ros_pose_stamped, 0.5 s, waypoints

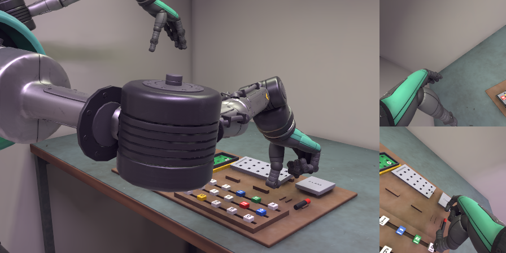R 558 -378 49, 2 1 -100, 100 -3 2, 31, tips 16 15 108, 16 79 108, 6 43 74, -10 40 66, -22 39 59. L 701 126 280, 0 0 -100, -100 0 0, 96, tips 15 12 123, 21 -106 124, 4 -106 125, -13 -107 122, -28 -104 102. Base. Camera -118 -800 378, 67 69 -26, 71 -70 -1
right_pose: {position: {x: 0.5584, y: -0.3775, z: 0.0491}, orientation: {x: 0.719, y: 0.695, z: 0.010, w: 0.006}}
right_gripper: {position: 0.0314}
right_thumb: {thumb_x: 0.0158, thumb_y: 0.0149, thumb_z: 0.1079}
right_index: {index_x: 0.0160, index_y: 0.0791, index_z: 0.1081}
right_middle: {middle_x: 0.0064, middle_y: 0.0434, middle_z: 0.0740}
right_ring: {ring_x: -0.0096, ring_y: 0.0400, ring_z: 0.0657}
right_little: {little_x: -0.0216, little_y: 0.0394, little_z: 0.0591}
left_pose: {position: {x: 0.7009, y: 0.1256, z: 0.2803}, orientation: {x: 0.707, y: -0.707, z: 0.000, w: 0.000}}
left_gripper: {position: 0.0960}
left_thumb: {thumb_x: 0.0151, thumb_y: 0.0120, thumb_z: 0.1231}
left_index: {index_x: 0.0211, index_y: -0.1057, index_z: 0.1242}
left_middle: {middle_x: 0.0040, middle_y: -0.1063, middle_z: 0.1253}
left_ring: {ring_x: -0.0125, ring_y: -0.1069, ring_z: 0.1216}
left_little: {little_x: -0.0281, little_y: -0.1045, little_z: 0.1022}
base: {forward: 0.0000, left: 0.0000, turn_left: 0.000}

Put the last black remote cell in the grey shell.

right_pose: {position: {x: 0.5662, y: -0.4062, z: 0.0286}, orientation: {x: 0.720, y: 0.694, z: 0.011, w: 0.008}}
right_gripper: {position: 0.0315}
right_thumb: {thumb_x: 0.0149, thumb_y: 0.0154, thumb_z: 0.1073}
right_index: {index_x: 0.0154, index_y: 0.0788, index_z: 0.1088}
right_middle: {middle_x: 0.0064, middle_y: 0.0435, middle_z: 0.0739}
right_ring: {ring_x: -0.0097, ring_y: 0.0399, ring_z: 0.0657}
right_little: {little_x: -0.0217, little_y: 0.0394, little_z: 0.0590}
left_pose: {position: {x: 0.7009, y: 0.1258, z: 0.2802}, orientation: {x: 0.707, y: -0.707, z: 0.000, w: 0.000}}
